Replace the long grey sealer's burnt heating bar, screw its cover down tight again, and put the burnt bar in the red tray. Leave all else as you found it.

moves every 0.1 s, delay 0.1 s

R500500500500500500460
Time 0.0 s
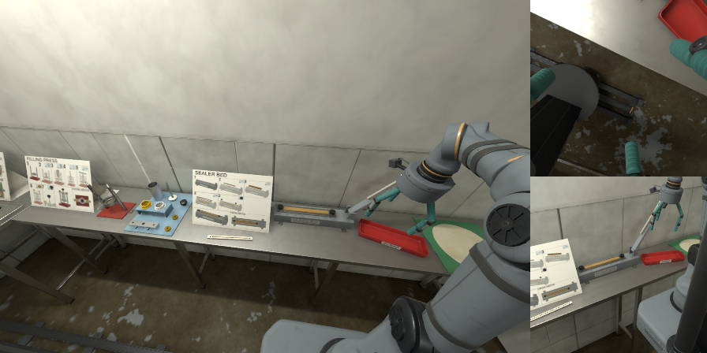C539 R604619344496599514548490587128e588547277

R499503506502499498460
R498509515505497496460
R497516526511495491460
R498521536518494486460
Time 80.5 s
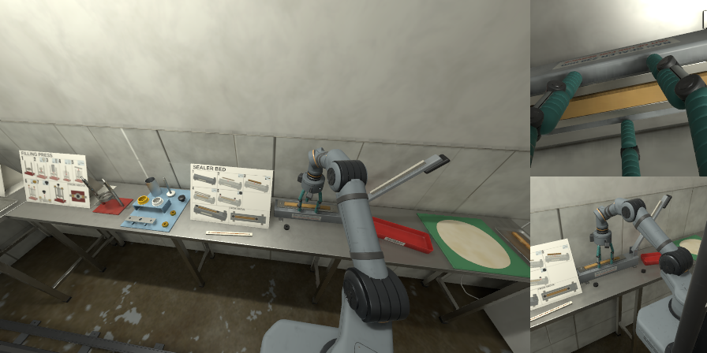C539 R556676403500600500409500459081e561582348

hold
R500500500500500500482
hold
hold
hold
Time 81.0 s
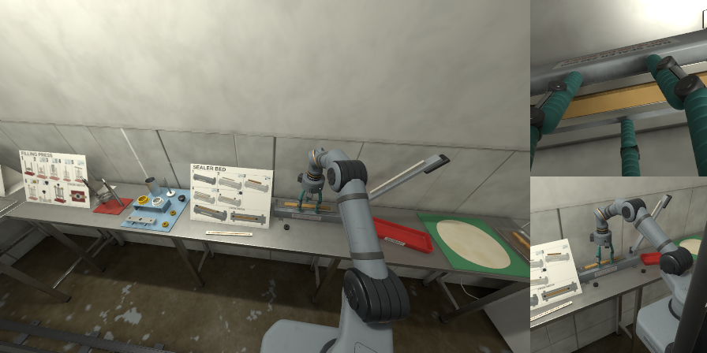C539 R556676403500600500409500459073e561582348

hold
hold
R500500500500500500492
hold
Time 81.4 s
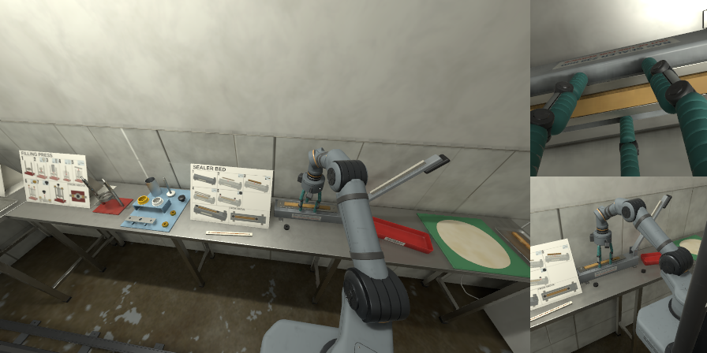C539 R556676403500600500409500459068e561582348

R500495500
R500485500500500500504
R499478497e502491492
R498478490
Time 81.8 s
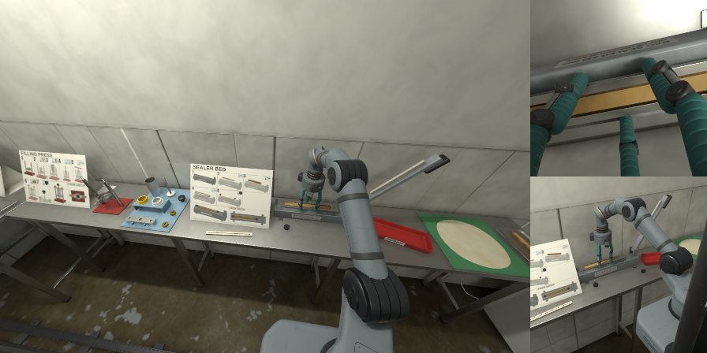C539 R556672403500600500409500459068e562580346

R497483475
R495489458
R492494444
R492497438
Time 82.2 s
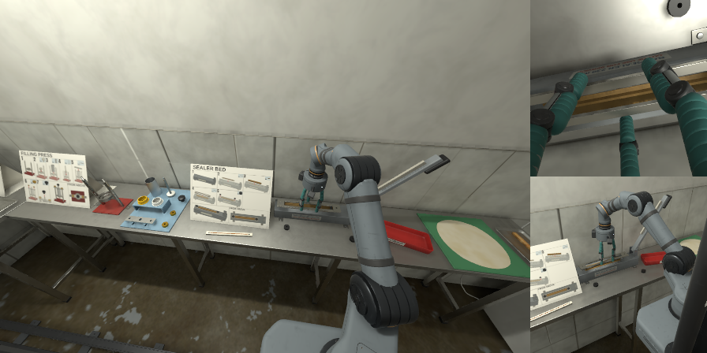C539 R554667390500600501409501459068e563568333

R492505439
R493515444
R494527456
R497538474
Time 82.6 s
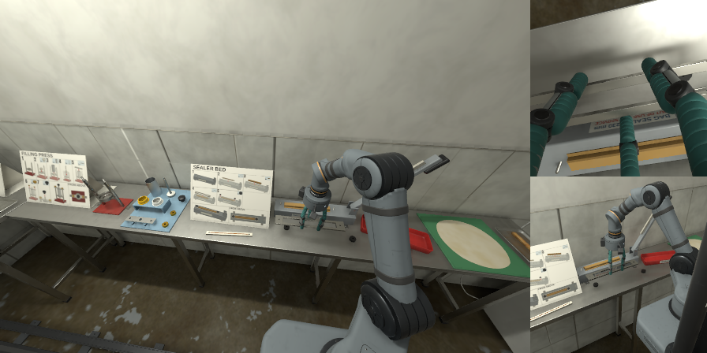C539 R551671365500600501409501459068e564560320

R499542489
R499540497
R500531499
R500520499
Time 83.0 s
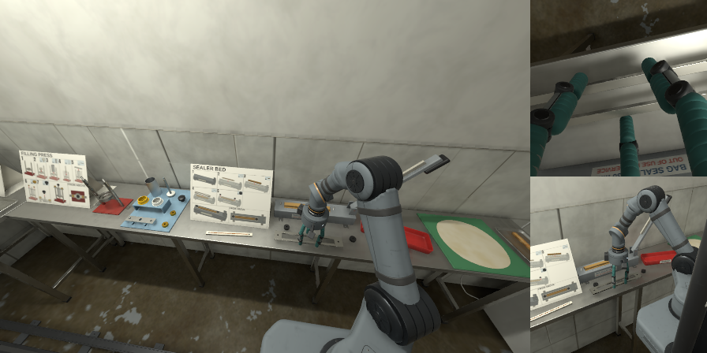C539 R551688360500600499409500459068e562568328

R500510500
hold
hold
hold
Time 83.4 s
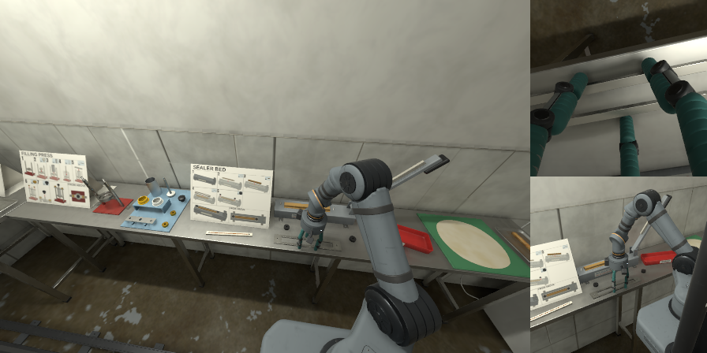C539 R551692360500600500409500459068e561569329

R500501500500500500511
hold
hold
hold
hold
